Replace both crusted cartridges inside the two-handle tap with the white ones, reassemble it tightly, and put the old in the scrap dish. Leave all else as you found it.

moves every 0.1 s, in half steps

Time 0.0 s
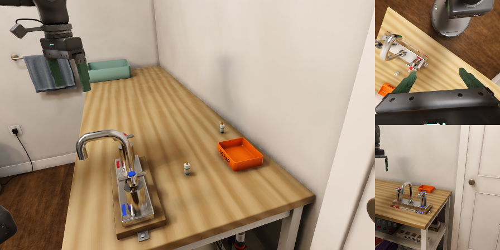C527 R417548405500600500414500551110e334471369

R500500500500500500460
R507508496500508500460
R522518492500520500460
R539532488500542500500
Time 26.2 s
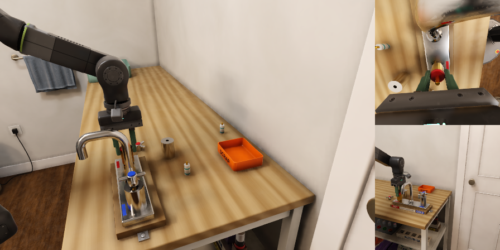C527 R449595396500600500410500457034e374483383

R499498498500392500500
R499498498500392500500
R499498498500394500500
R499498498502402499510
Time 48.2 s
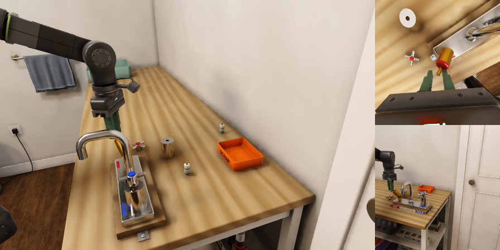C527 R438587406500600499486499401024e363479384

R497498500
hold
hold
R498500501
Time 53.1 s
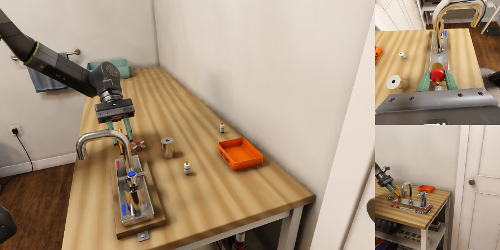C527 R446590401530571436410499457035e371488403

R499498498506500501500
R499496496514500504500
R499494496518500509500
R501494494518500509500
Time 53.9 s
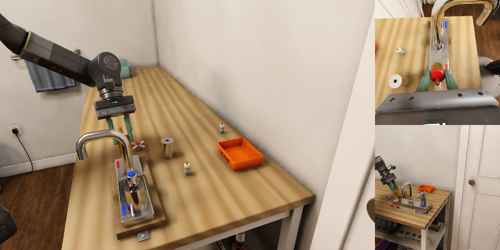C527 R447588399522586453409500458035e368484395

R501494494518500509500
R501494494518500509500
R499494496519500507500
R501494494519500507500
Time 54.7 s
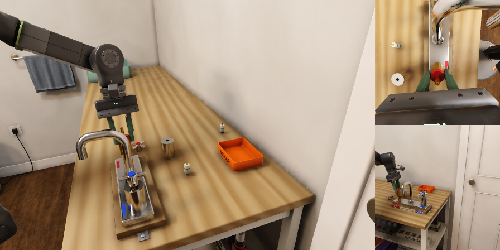C527 R448587397509597480409500458035e368481386

R499494493518500509500
R501494494518500509500
R501496494519500507500
R501496494518500506500
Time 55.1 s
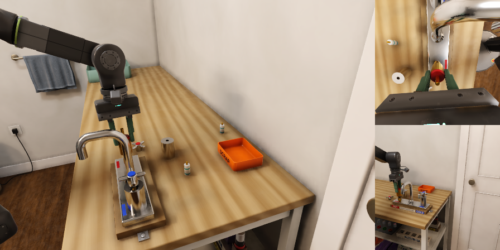C527 R448587396502600494409500458035e369481383

R501496494512500505500
R500498497505500503500
hold
hold
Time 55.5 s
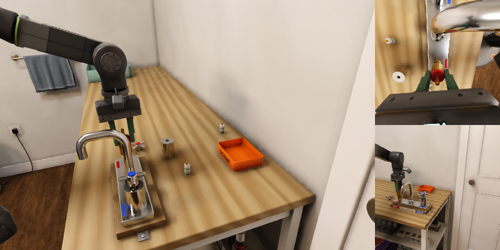C527 R449587396499600500409499458035e370481381

R499498498
hold
R500496497
R500490497
R499486498
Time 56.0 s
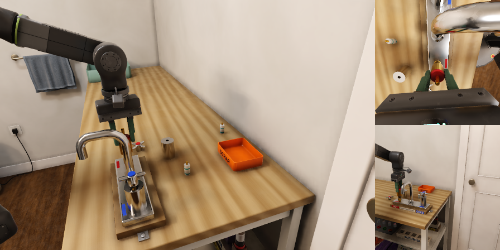C527 R449586396499600500409499458035e370481381

R496480498502500499500
R497474500
R497466500
R497460500
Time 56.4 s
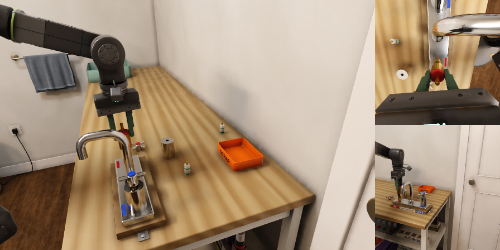C527 R449581395500600501409500458035e368480380

R497456500
R497458500
R497474500
R497490500
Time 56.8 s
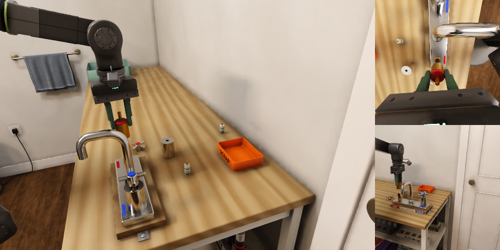C527 R449573395500600501409500458035e365479379

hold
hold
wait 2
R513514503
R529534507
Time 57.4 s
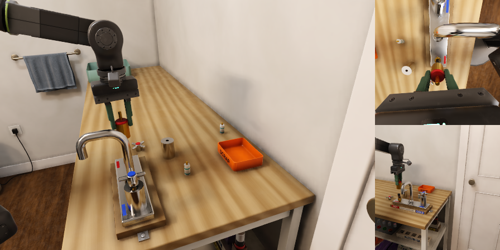C527 R450574396500600501409500458035e366479380

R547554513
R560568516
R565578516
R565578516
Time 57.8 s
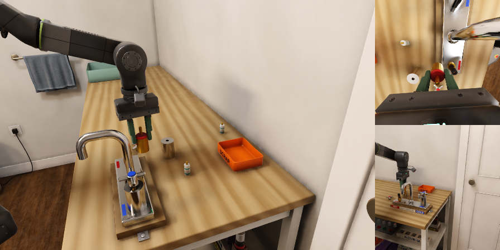C527 R463589399499600501409500458035e382488385

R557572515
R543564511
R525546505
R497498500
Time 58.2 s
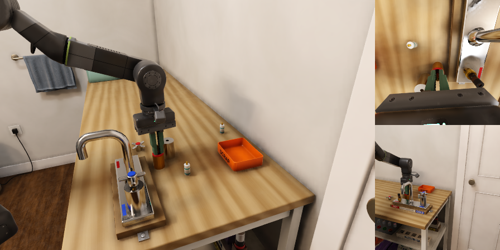C527 R471600401500600501409500458008e391495388

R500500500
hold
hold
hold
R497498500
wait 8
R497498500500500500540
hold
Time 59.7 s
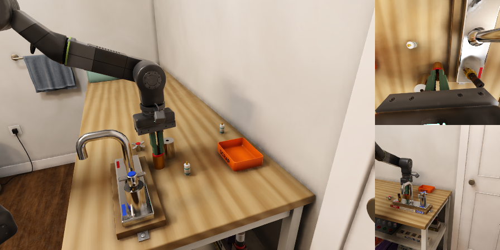C527 R471600401500600501409500458008e391496388

hold
hold
hold
hold
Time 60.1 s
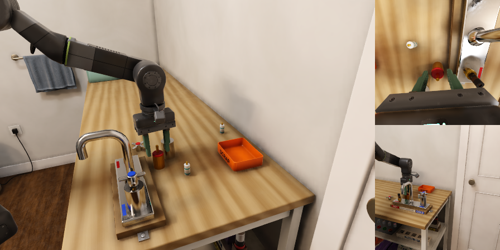C527 R471600401500600501409500458048e391496388

hold
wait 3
R499480498
R499460498499500498483
R493452498497500497500
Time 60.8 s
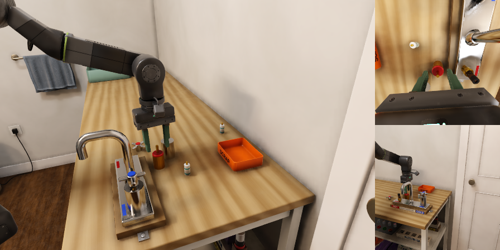C527 R471594401500600500409500458048e390494388

R485456497492500496500
R463464489475500489500
R436472483459500482500
R418478477450500477500
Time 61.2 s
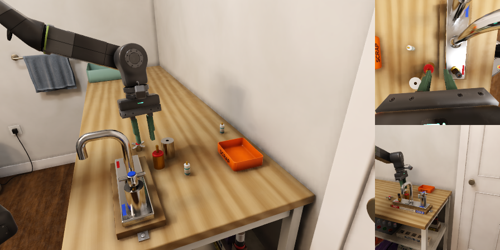C527 R461587398510597478409500458031e379488389

R417486475448500475500
R436498483461500481500
R460508489477500491500
R482508494489500496500
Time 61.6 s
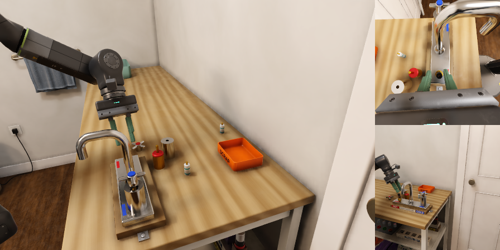C527 R450587395521587455409500457031e369483392

hold
hold
R499500498
R497502500
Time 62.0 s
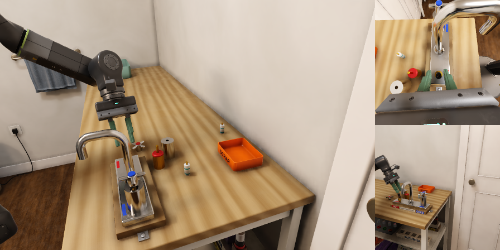C527 R450588395522587455410500457031e369483392

R494510502
R493520504
R495526504
R497524503
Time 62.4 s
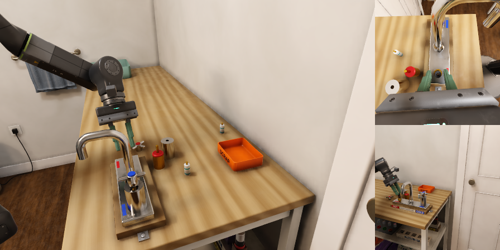C527 R449592396522586455410500457031e370484394

R497514500
hold
hold
R497498500501500502482
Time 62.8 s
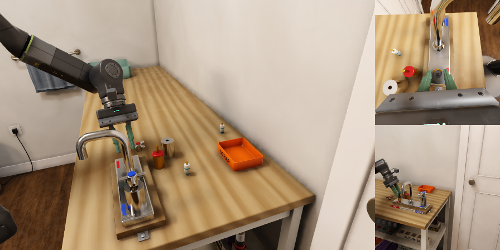C527 R449594396521587455410500457031e371485394

hold
hold
hold
hold
hold
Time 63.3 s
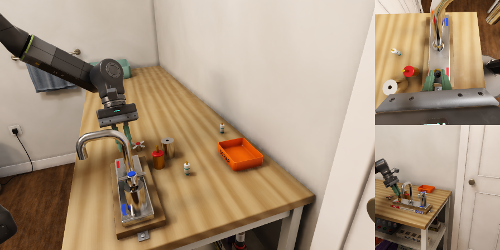C527 R449594396521587455410500457016e371485394

R499480498
R499462498499498498500
R503448497500492500500
R512444498503486500500
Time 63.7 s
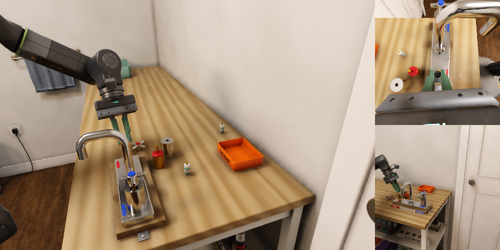C527 R450585395523587456411500454016e368483392

R523452496503484500500
R533466496501482502500
R545484494501478502500
R555500494503472500500
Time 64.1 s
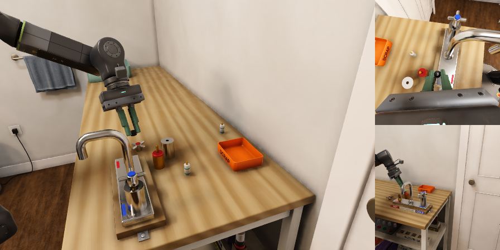C527 R458580395528588462420499441016e367482389

R567516494503464500500
R579526492504456502500
R589536491504450505500
R593540490504450505500
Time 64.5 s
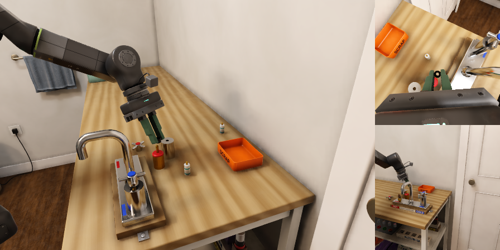C527 R476587393536590475444499417016e377486388

R583544491504456502500
R566544492503466500500
R543540496501476502500
R524534498500486500500
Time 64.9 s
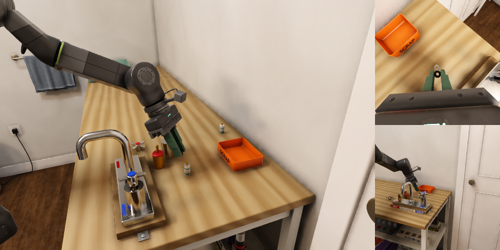C527 R490596392538591485464500407016e389494388

R507518499502494499500
R499506498
hold
hold
hold
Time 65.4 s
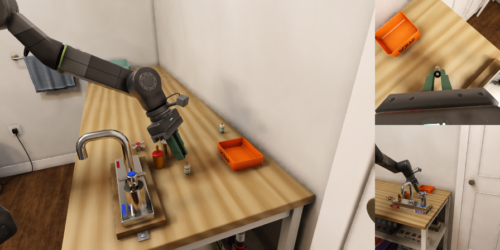C527 R490598392539591486466500406016e391495388

R502500499
R506502498500500503500
R507502496
R506502495501500502500
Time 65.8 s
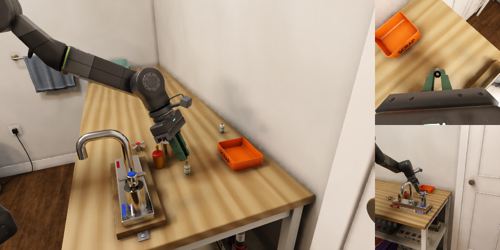C527 R492599391538592486466500406016e392496388

R505504496501500502500
R506504495
R505504496
R502506499
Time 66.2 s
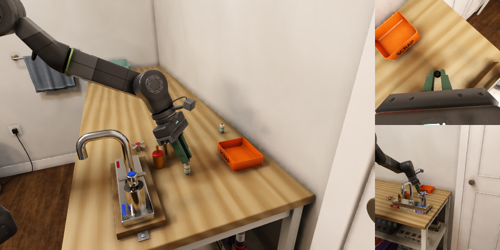C527 R494600391537592486466500406016e394498388

R498508501
R497510500
R497510500
R497508500501500502500
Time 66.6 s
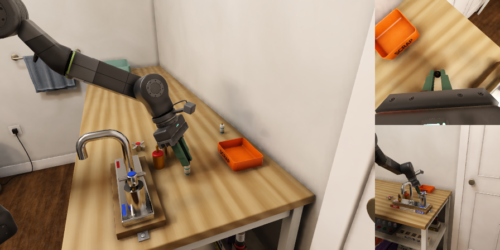C527 R494603391537592486466500406016e395499388

hold
hold
R497498500500500500515
hold
hold
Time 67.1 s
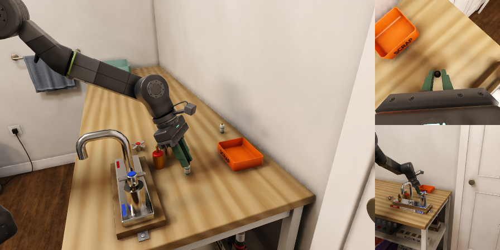C527 R494603391536592487466500406030e395499388

hold
hold
hold
R497478500
R496460498
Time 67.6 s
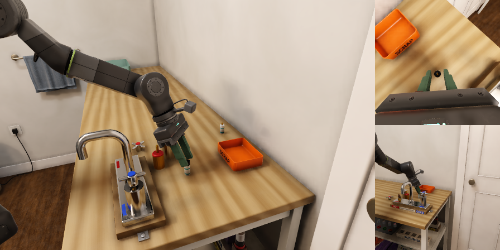C527 R494600391536592487466500406031e395499388

R490448500500500497500
R480446501499500496500
R466448502498500494500
R454454504498500494500
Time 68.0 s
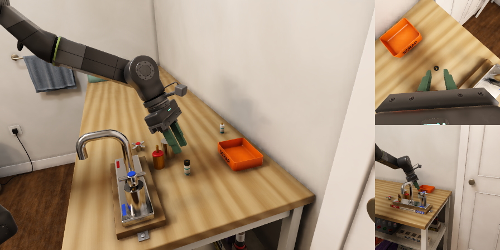C527 R488590391539591486466500406031e387492386

R438464507496500493500
R425470507495500491500
R413474507495500488500
R405478508495500488500
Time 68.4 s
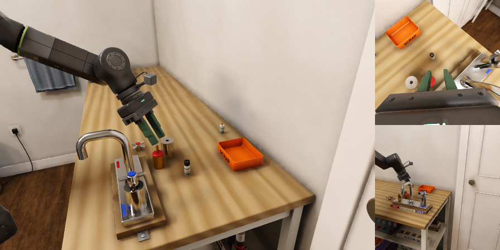C527 R472584393546587483466500406031e373483384

R410482510497500490500
R421490508498500491500
R433500506496500493500
R444508505498500494500
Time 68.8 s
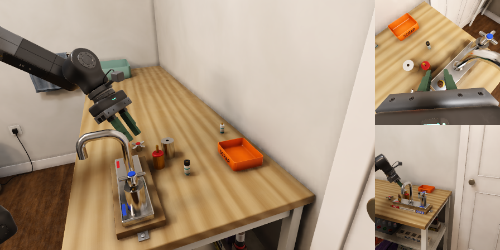C527 R455582394552583481466500406031e359477382

R457520504499500496500
R470532504
R483548501499500498500
R493558501
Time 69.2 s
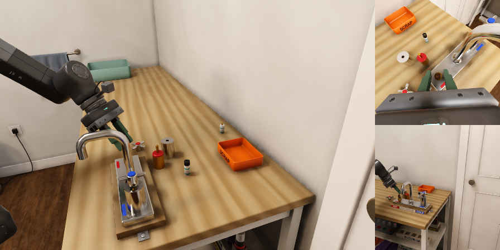C527 R450591395554582480466500406031e359477383

R497552500
R497538500
R497520500
hold
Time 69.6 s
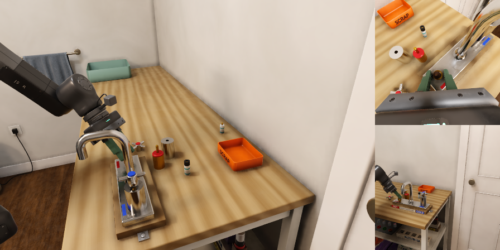C527 R450598395554582480466500406031e365480385

R499498498
R499498498500500500470
hold
hold
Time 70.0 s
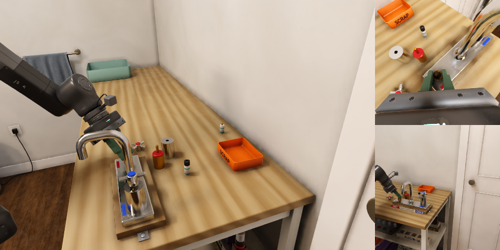C527 R450598395554582480466500406017e365480385

hold
hold
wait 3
R499488498
R499476498
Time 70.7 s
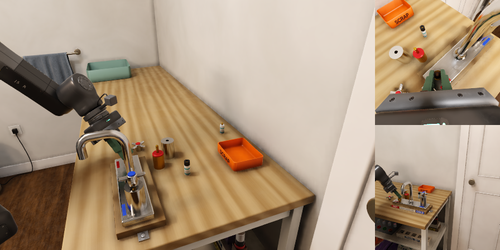C527 R450598395553583481466500406016e365480385

R497460500
R498442501
R504428502
R511428504
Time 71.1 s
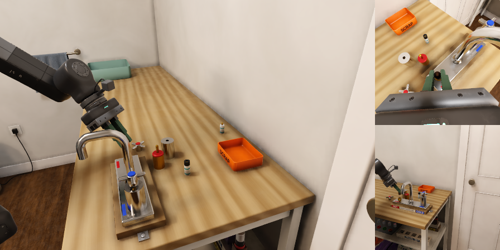C527 R451586395554582481466500406016e358477382

R526444507
R542458510501500502500
R558474514
R574490517
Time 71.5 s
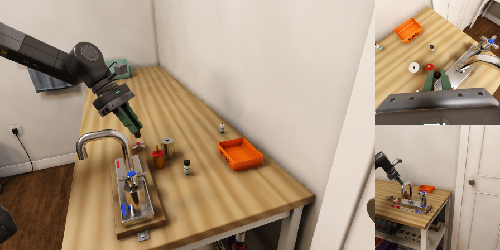C527 R462578398553583481466500406016e359477382

R588504521498500501500
R597512523500500503500
R603516524501500502500
R603516524501500502500
